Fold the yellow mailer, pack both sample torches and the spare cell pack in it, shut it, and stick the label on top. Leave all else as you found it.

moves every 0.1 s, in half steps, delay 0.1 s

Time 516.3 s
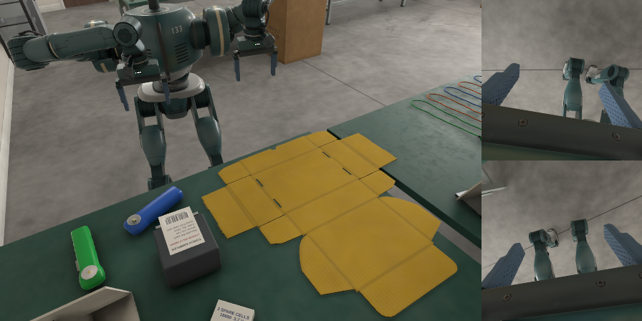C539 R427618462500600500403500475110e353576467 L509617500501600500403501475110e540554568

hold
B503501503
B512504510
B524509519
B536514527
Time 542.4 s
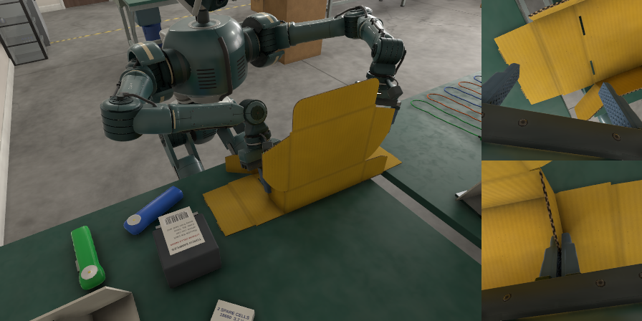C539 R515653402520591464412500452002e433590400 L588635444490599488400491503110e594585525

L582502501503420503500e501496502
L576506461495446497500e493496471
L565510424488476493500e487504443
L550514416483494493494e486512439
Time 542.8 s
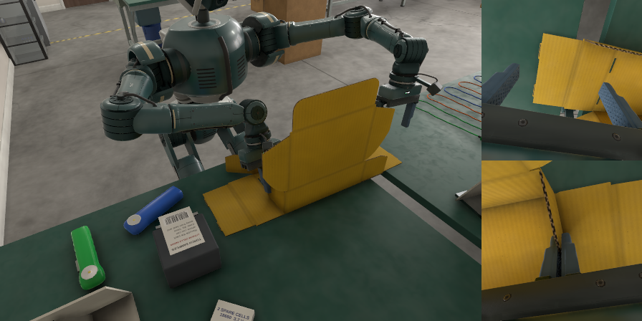C539 R515653402520591464412500452002e433590400 L605635440496599484411490456110e594585524

L537518428483500491500e488514453
L524530447487500491500
L512544465490500495500
L498558486497502497500
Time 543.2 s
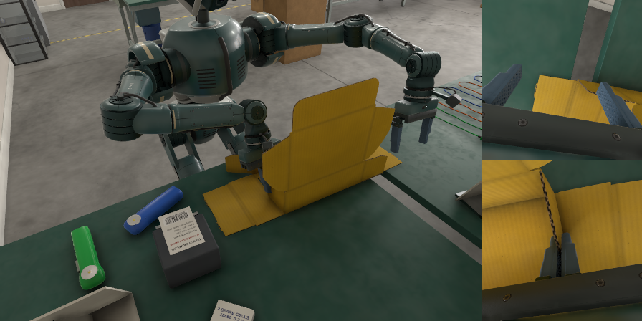C539 R515653402520591464412500452002e433590400 L612641426502597474412489454104e591588513

L485566505502502501500
L470556526505502503500
L462540541504500501496
L449524547498500499500e518496559
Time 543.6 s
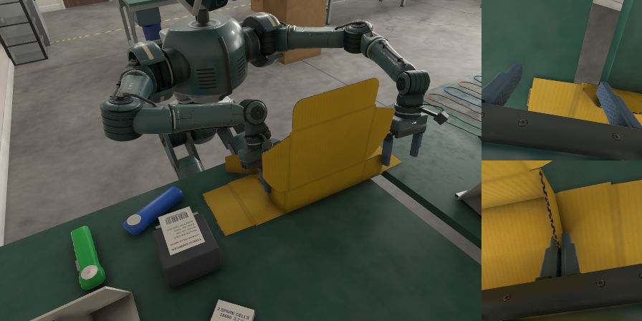C539 R515653402520591464412500452002e433590400 L608652429501597475411489455103e593593515

L439518546491500492488e517492570
L426514533492500488500e510490553
L424510519495500485483
L422504498499500484500
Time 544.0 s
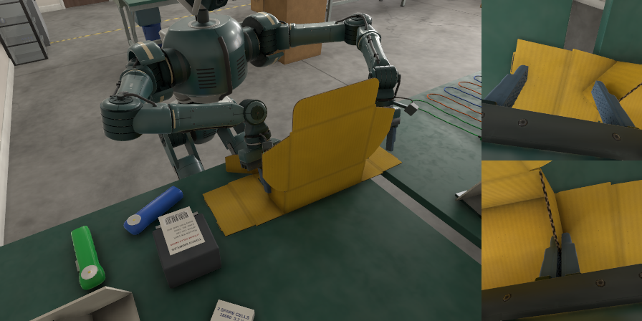C539 R515653402520591464412500452002e433590400 L597652436504595468412489455089e596591528

L423502486504500484477
L427500472507500488500
L429498459505500490478e479482429
L437498444e473486423
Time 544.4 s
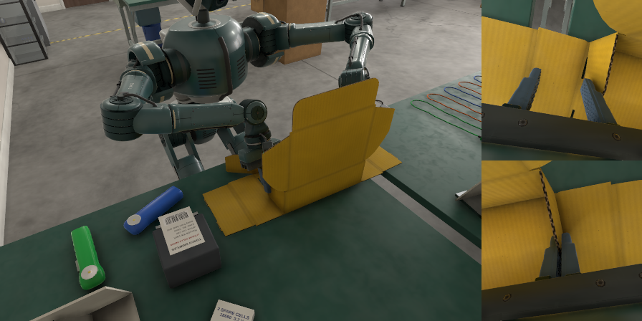C539 R515653402520591464412500452002e433590400 L578652432514594469411498454052e594589522

L454498437501500498483e469492426
L467500439e470498436
L478500448
L489500470
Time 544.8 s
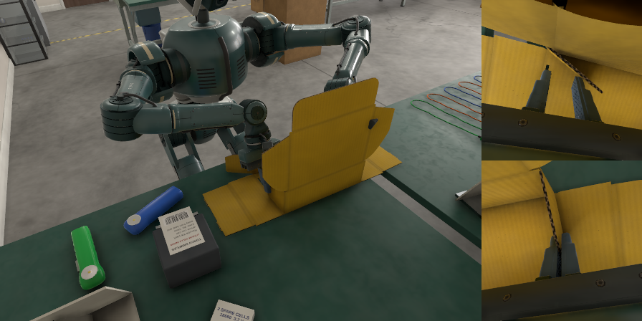C539 R515653402520591464412500452002e433590400 L569651419516594470411500454030e588587506

hold
hold
L500496500500500500492
L495474506
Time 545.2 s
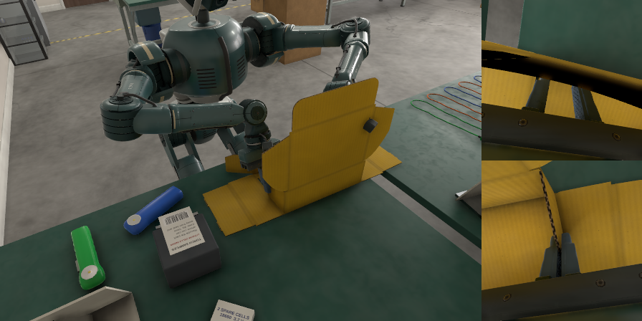C539 R515653402520591464412500452002e433590400 L568651417516594470411500454030e586587503

L489448514500500500483
R499504504 L485424527
R499496504 L480420546502500501495
R499494504 L479448584510500505500e517466556
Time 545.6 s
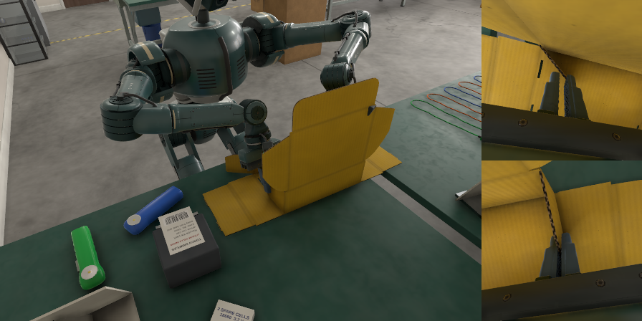C539 R515653403519592465412500452002e433590400 L566639421516594470411500454007e587583505

L479484619515500508500e527484575
L482502635517500507500e528496586
L483506637517500509493e524504587
L483506630517500509500e519508584
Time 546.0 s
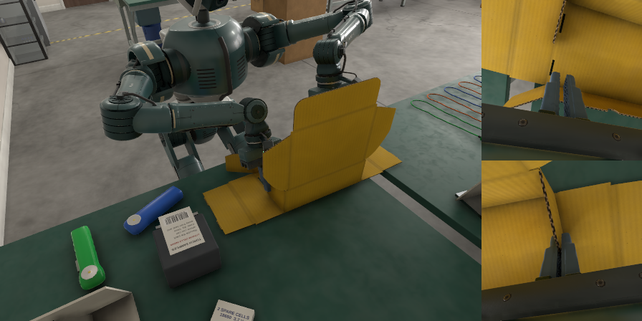C539 R515652403519592466412500452002e433590400 L561634447511597479411500454003e592578521

L484506620517500507500e513508578
L486506594514500506500
L490504566510500505500
L495502533
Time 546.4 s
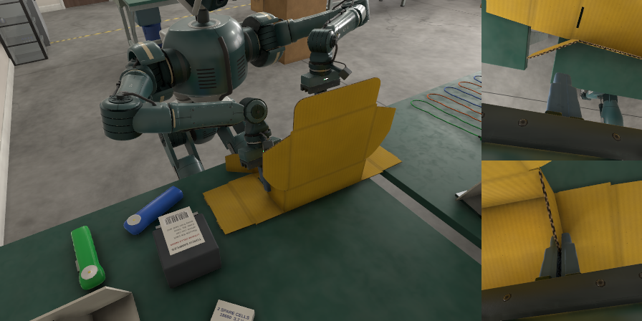C539 R515652403519592466412500452002e433590400 L558635469506599489411500454000e595580538

L499502511504500501500
hold
hold
hold
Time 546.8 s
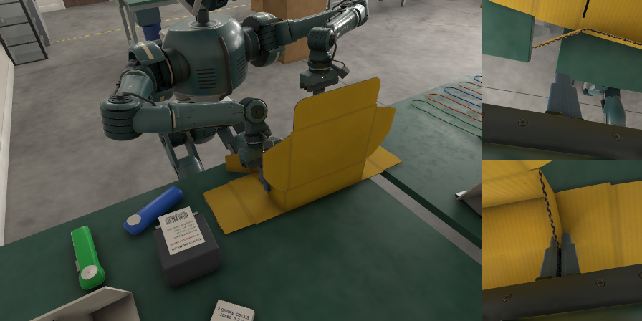C539 R515652403519592466412500452002e433590400 L557635472505599491411500454000e595581540

hold
R498500501
R496498501
hold
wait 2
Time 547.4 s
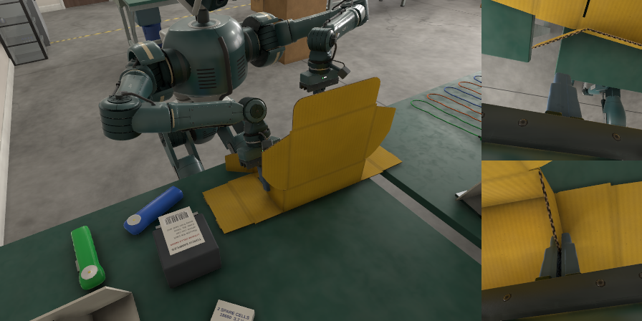C539 R514652403519592466412500452002e433590400 L558635472505599491411500454000e595581540

R500508500 L518514497500504500500
R500514500 L534534494500508500500
R502512499 L527568494
L513592496
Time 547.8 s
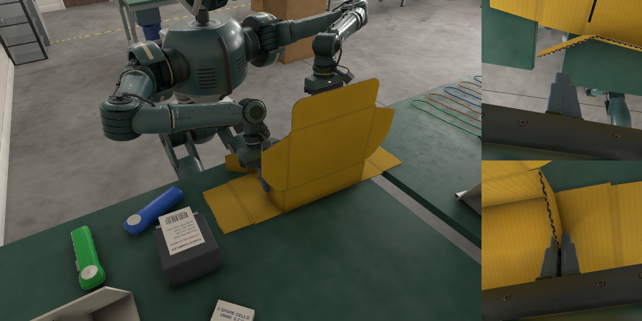C539 R514653403519592465412500452002e433590400 L562640471505599491410500457000e596583542

R500508500 L518588497501500502500
L531564493502500501500e504522501
L546534474502500501500e501506489
L553510453e499498477
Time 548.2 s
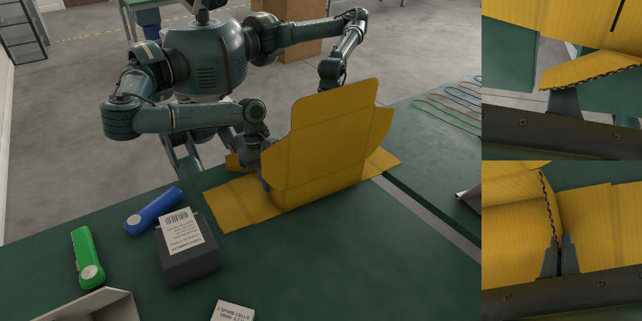C539 R514653403519591464412500452002e433590400 L567657470504600492410500457000e597590541

L544500437499500504500e499500463
L524498426498500507500e497500447
L498498423498500509500e493500433
L476500426503500511500e488502426
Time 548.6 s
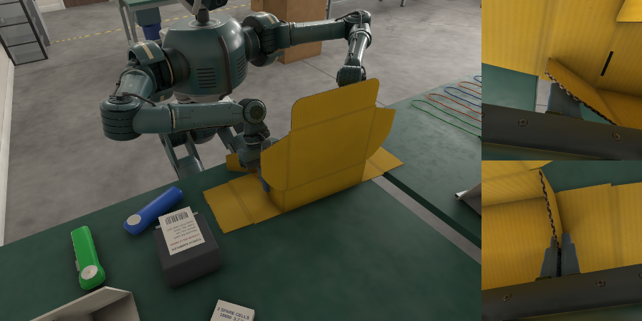C539 R514653403519591464412500452002e433590400 L575658458500600492410497457000e596590533

L456498436505500511500e483500422
L439500451509502508500e478496427
L429500473512502505500
L425500493513500500500
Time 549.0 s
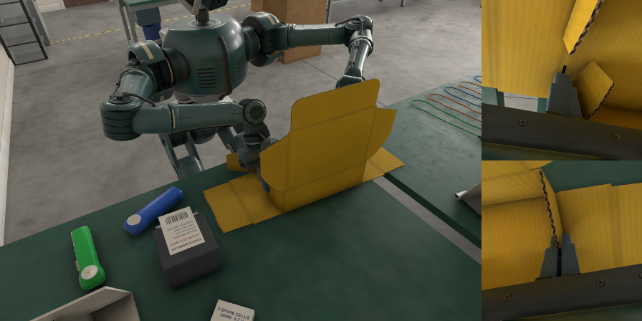C539 R514653403519591465412500452002e433590400 L564658443492600498410492458000e593590516

L436500509510500499500
L453500516508500498500
L474500512
L491502505502500499500
